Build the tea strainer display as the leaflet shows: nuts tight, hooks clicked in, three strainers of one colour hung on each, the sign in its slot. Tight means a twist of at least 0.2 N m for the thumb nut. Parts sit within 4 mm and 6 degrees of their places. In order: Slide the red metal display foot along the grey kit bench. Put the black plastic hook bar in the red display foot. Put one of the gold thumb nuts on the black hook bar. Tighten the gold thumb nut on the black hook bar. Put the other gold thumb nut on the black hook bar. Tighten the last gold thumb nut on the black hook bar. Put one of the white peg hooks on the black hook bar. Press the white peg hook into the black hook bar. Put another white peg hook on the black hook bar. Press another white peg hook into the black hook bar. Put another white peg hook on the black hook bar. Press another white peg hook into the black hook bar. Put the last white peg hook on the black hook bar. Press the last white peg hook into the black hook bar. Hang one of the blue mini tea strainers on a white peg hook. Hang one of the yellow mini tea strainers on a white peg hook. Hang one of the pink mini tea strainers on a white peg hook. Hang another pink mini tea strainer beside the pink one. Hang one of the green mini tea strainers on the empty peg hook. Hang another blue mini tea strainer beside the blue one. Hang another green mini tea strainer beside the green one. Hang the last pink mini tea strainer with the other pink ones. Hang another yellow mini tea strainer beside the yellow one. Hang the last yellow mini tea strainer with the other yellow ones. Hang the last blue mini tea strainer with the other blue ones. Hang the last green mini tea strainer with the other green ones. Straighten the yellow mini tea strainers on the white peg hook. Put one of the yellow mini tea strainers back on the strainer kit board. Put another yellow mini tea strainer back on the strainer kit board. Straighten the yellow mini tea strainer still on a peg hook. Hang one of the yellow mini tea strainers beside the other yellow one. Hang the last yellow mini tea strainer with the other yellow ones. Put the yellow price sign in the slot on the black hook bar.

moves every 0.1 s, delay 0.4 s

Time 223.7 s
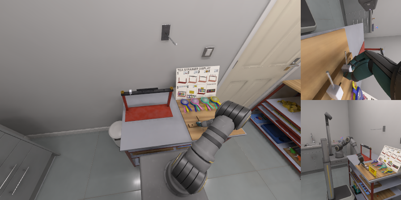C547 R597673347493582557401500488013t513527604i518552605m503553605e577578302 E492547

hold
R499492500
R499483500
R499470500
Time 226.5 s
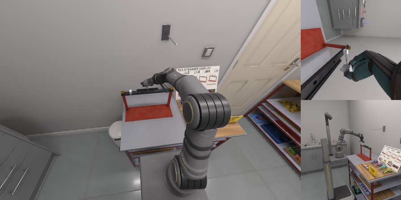C547 R493610388489572569401499485011t513529604i517552605m503553605e535551287 E492547

hold
hold
hold
R501500500
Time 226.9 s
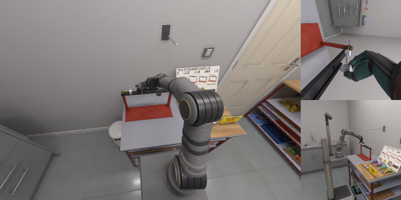C547 R486618389490570571401500486011t513529604i517552605m503553605e534553291 E492547

Rt501512496
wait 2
R501501501
R502502502501499501500
R502504502
R502505502
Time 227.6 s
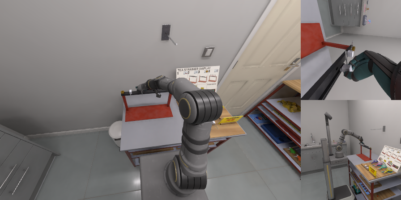C547 R486620389490569571401500486011t513529604i517552605m503553605e534554293 E492547

R501506501
R501506500
R501506500
R501505500
R501504499
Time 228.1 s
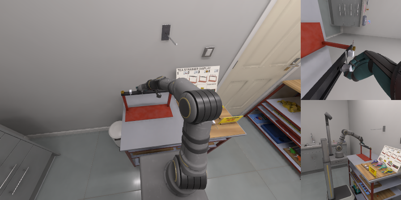C547 R486621390489569572401499485011t513529604i517552605m503553605e535554293 E492547

R501502498
R501501497
R501501498
R500501499498500500500
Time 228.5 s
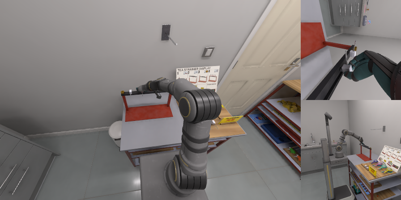C547 R486623390489569572401499485011t513529604i517552605m503553605e535554294 E492547

R500501502493500499500
R499501505488500499500
R499501507484500498500
R500502507484500498500
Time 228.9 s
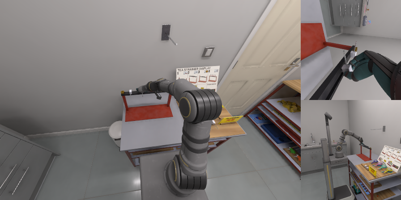C547 R487624389489569572401499485011t513529604i517552605m503553605e535554294 E492547

R501503506488500498500
hold
hold
R500500501
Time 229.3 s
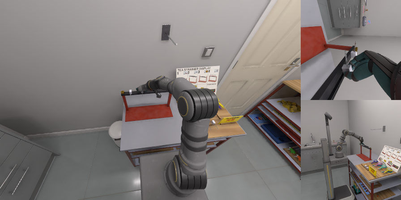C547 R486625390489575565401498485011t513529604i517552605m503553605e534556296 E492547

hold
hold
hold
Rt500506498i500496499m500497499
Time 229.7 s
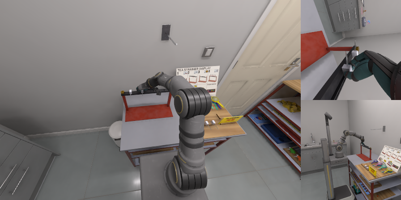C547 R486626391491582557401499485011t513529604i517552605m503553605e533558300 E492547

Rt500501500i500500501m500499500
Rt500499500i500501500m500501500
Rt500499500i500502500m500502500
Rt500498500i500502500m500503500
Rt500497500i500503500m500503500
Rt500497500m500503500
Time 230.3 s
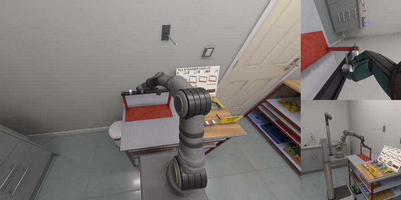C547 R486626391491582557401499485013t513527604i517553605m503553605e533558300 E492547

Rt500496500m500501500
Rm500501500
Ri500501500
R501495500
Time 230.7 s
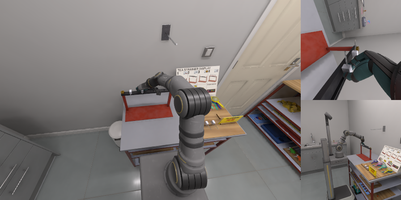C547 R486626391491582557401499485018t513525604i517556605m503556605e533558300 E492547

R501488500t500499500
R501482500
R501480500
R502483501
R505489503
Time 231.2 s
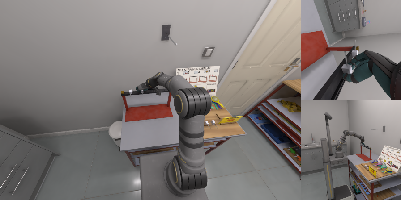C547 R486626391491582557401499485023t513522604i517557605m503557605e533558300 E492547

R509495505
R511499506
R511501506
R507504504
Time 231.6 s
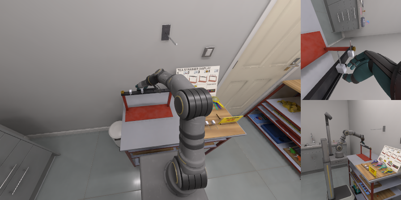C547 R486620391491582557401499485024t512521604i517557605m503557605e532557298 E492547

R504507502
R501509501
R501509500
R500509500
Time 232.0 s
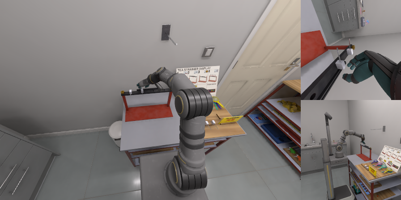C547 R489619392491582557401499485024t512521604i517557605m503557605e533557298 E492547

R501510500i501501500
R501511501
Ri502501501
hold
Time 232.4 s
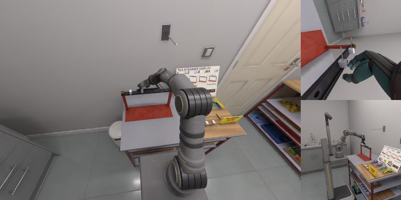C547 R490621393490582557401498485023t512521604i517557605m503557605e533557299 E492547

R501507502
R501502502i503502501
R501498502
R500496502i503503501
